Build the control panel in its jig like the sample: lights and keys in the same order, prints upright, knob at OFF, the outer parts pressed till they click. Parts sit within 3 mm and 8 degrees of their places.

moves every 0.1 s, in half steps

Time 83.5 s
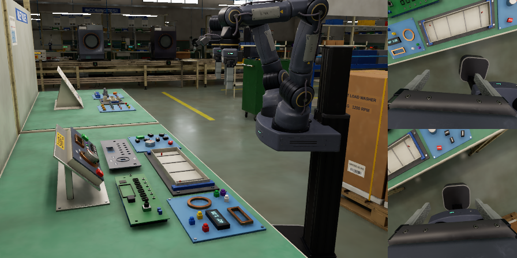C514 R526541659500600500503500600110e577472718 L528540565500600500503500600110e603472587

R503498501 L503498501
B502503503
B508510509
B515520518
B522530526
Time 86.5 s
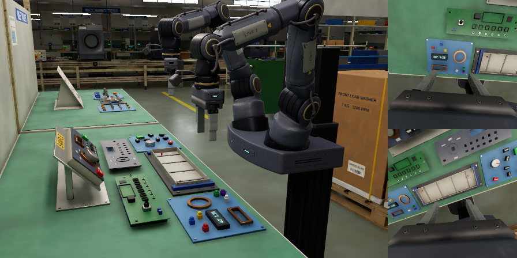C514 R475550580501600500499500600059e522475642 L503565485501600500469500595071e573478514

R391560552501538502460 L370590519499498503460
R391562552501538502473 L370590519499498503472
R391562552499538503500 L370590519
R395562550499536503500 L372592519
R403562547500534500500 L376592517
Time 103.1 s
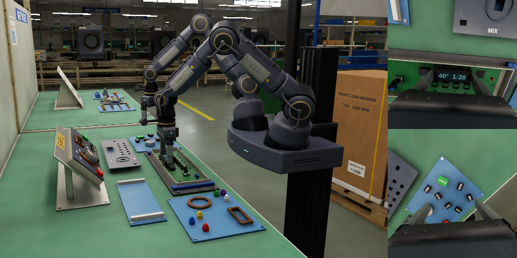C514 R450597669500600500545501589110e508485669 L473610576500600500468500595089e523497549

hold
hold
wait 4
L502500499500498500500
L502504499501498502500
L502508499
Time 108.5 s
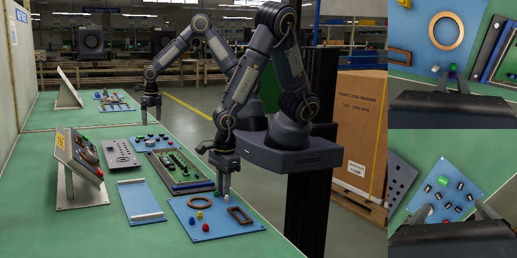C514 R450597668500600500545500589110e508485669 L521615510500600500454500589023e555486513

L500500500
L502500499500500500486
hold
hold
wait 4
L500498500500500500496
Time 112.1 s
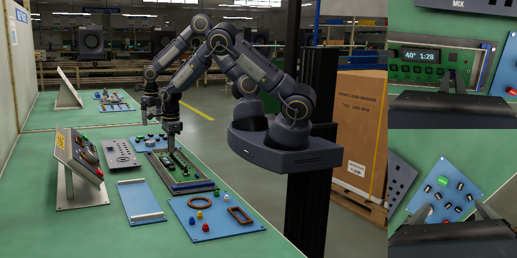C514 R450597668500600500545501589110e508485669 L476610597500600500468500595012e523498563

hold
hold
hold
L503498497
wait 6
L504500499
L504504499
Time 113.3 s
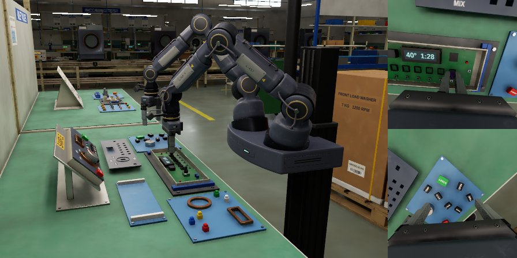C514 R450597669500600500545501589110e508485669 L476610597500600500468500595012e523498563

L504508499
L501510497
L501510497
L502508499
hold
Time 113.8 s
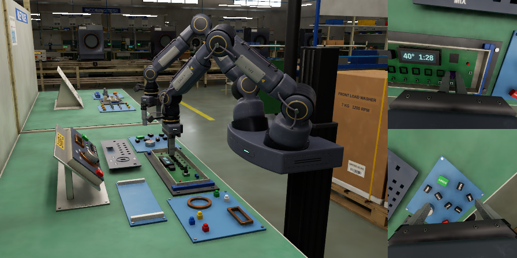C514 R450597669500600500545501589110e508485669 L476613597500600500468500595012e522500563

hold
L504502499500500500510
L504502499500500500507
hold
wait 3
L502490499
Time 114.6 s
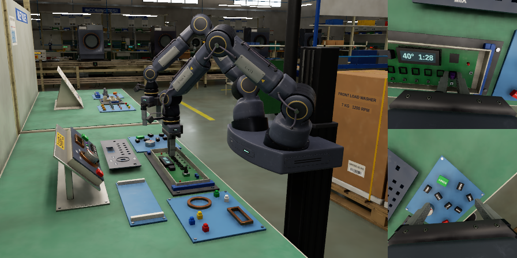C514 R450597669500600500545501589110e508485669 L477613597500600500468500595019e522500563

L502480499
L503472497
L506472493
L514478475500498500504
L525490445
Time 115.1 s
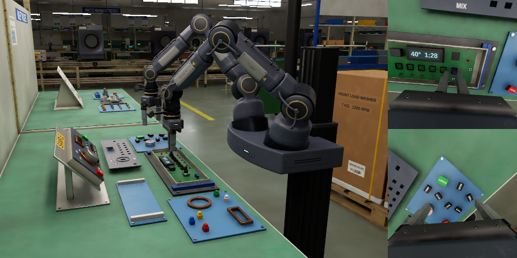C514 R450597669500600500545501589110e508485669 L478607595500600500468500595019e525496561

L537498414500496500500
L547500395500494500500e528470429
L552498387500494500500
L554498386500494500500
L553498384500494500500
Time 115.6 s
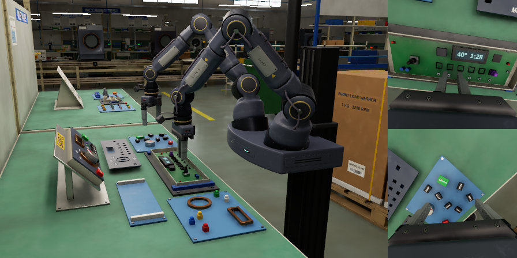C514 R450597668500600500545501589110e508485669 L488607570500600500464500593023e534488543

L551498385500494500500
L553500384500494500500
L551500385500494500500
L552500387499494498500
L553498384497494499500
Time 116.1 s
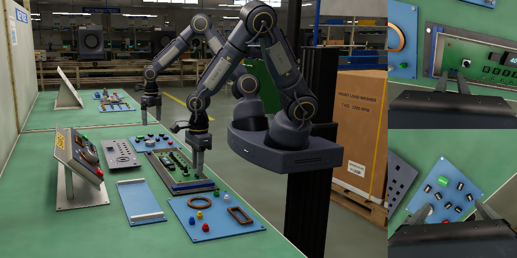C514 R450597668500600500545501589110e508485669 L503607536500600500458500591023e547484526

L551498389498494501500
L550500392500494500500
L543504408500496500500
L532510429
L519512456498498501500
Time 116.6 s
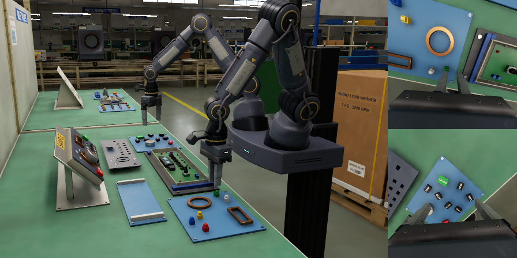C514 R450597668500600500545500589110e508485669 L515608510500600500454500589023e558484514

L511510478
L504504494
hold
hold
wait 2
L501500502
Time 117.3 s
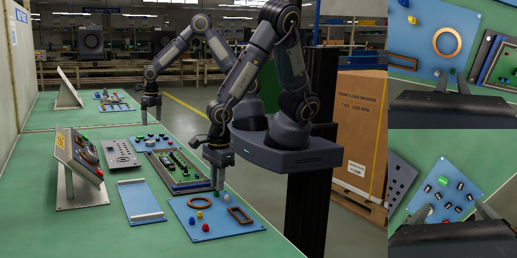C514 R450597668500600500545500589110e508485669 L516610507500600500453500588023e558484513

hold
hold
hold
L503506501502498499500
L501512502
L501518502
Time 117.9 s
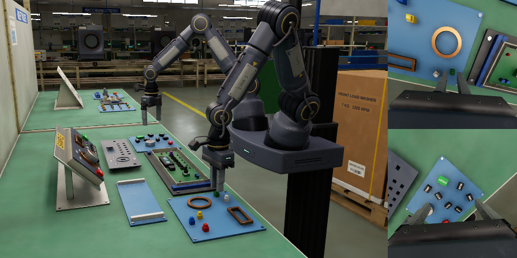C514 R450597668500600500545500589110e508485669 L516611507500600500453500588023e556485512

L503522501
L503518501
L502510499
hold
hold
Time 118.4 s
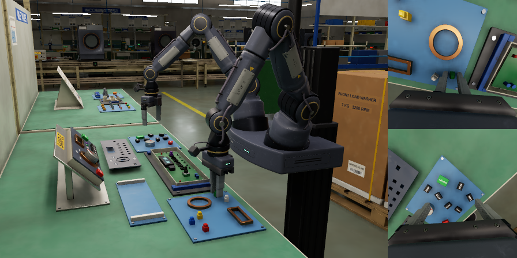C514 R450597668500600500545500589110e508485669 L516615507500600500453500588023e553488512

L501498502500498500486
hold
hold
hold
hold
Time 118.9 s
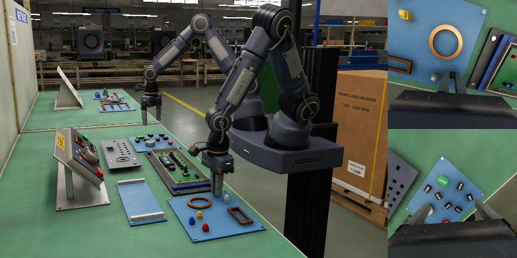C514 R450597668500600500545500589110e508485669 L516615507500600500452500588012e553487512

hold
hold
L502498499500500500496
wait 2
L500484504
L497470514500502500500
L483462543500504500500
L467464575500504500500
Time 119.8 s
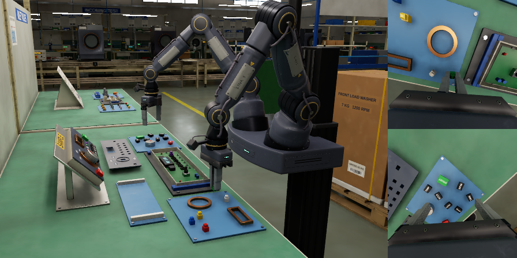C514 R450597668500600500545500589110e508485669 L514610511500600500453500588012e555484515

L456476601500506500500
L451490614500508500500e456502546
L448498618500508500500
L448500619500506500500
L449500621501506502500
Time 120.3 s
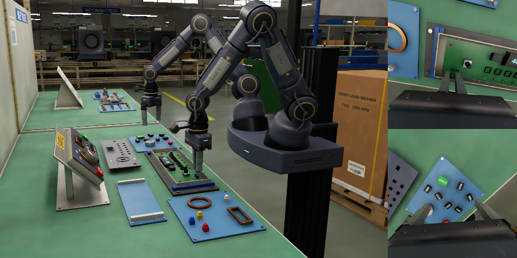C514 R450597668500600500545500589110e508485669 L500607542501600500459501591012e544484529

L447498622501508502500
L447498620500508500500
L448500619502508499500
L450500617503508501500
L454500606501506502500
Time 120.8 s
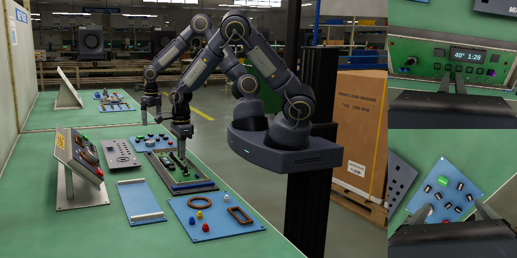C514 R450597669500600500545500589110e508485669 L486607574501600500465501594012e531490548

L461508591501504502500
L472516565501504502500
L485514534
L495508515
hold
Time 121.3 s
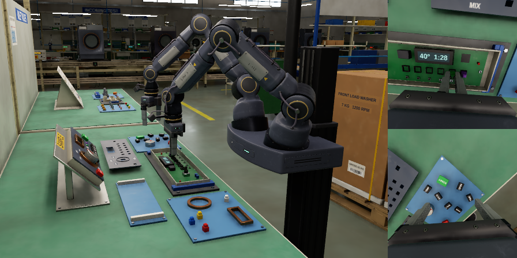C514 R450597669500600500545501589110e508485669 L479610590500600500468500595012e525496558

hold
hold
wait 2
L503500497
hold
L503498497
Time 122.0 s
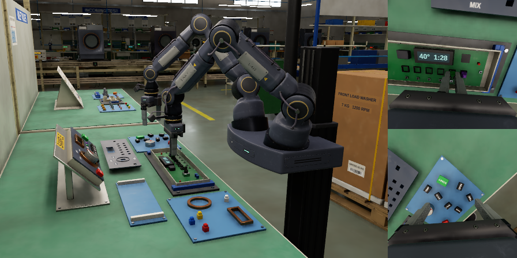C514 R450597669500600500545501589110e508485669 L479610590500600500468500595012e525496558

hold
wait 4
L502502499
L502504499499502498500
L502508499
L502510499
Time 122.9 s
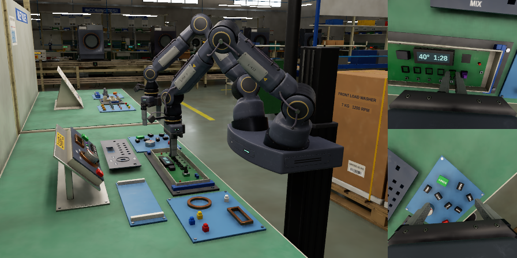C514 R450597669500600500545501589110e508485669 L479611590501600500469501595012e524497558

L502510499
L501506497
L503504497
hold
hold
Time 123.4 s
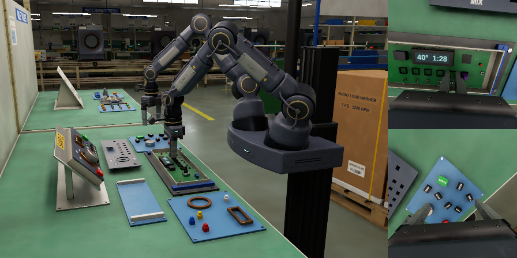C514 R450597669500600500545501589110e508485669 L479613590501600500469500595012e523498558

L501502497500500500510
L501502497500500500507
hold
L504502499
L504492500
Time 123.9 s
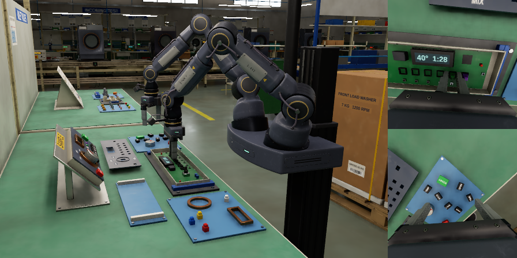C514 R450597669500600500545501589110e508485669 L479613590501600500469500595019e523498558

L502478499
L503470497
L504472494e510488483
L515480477500504500504
L528490446500510500500
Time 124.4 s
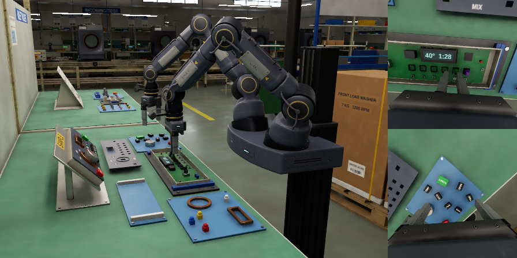C514 R450597669500600499545501589110e508485669 L481607586501600500471500596019e526494555

L541496415500514500500
L551498396500516500500
L558500387500518500500
L558500385500520500500
L558498385500520500500
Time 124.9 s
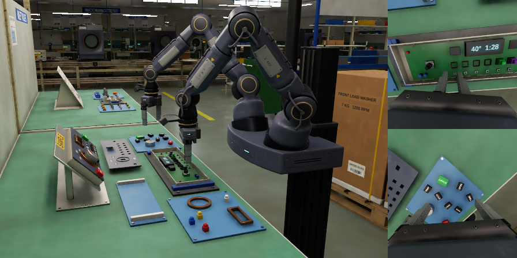C514 R450597668500600500545501589110e508485669 L495607557501600500487500599023e536487537

L558498385500520500500
L558500385500520500500
L558500385500520500500
L558498385500520500500
L556498387498520501500
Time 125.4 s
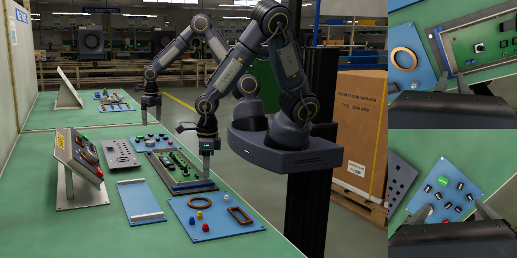C514 R450597668500600500545501589110e508485669 L509607528500600501505499600023e553484518

L556500387498520501500
L555500390500518500500
L548504404500516500500
L537510425498514501500
L523512454497510499500
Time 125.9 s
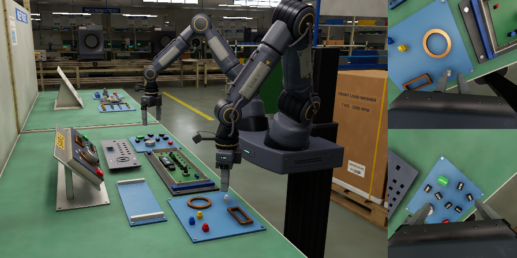C514 R450597668500600500545500589110e508485669 L522609500500600500521500598023e566485507

L512510476
L503506492
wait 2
L503498501
hold
L501502502
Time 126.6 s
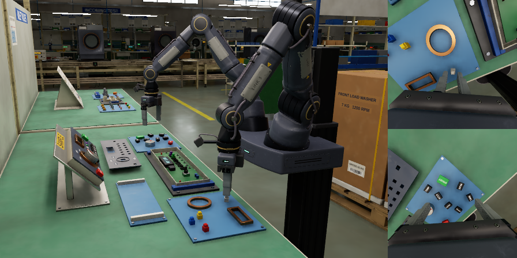C514 R450597668500600500545500589110e508485669 L523610498500600500522500597023e566486506

L501508504501500502500
L501514504
L503520501
L501520502500498500500
L501514502
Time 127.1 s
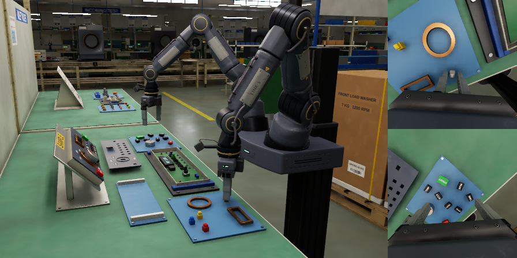C514 R450597668500600500545500589110e508485669 L523614499500600500522500598023e563488505

hold
L502500499
L502498499500500500486
hold
hold
hold
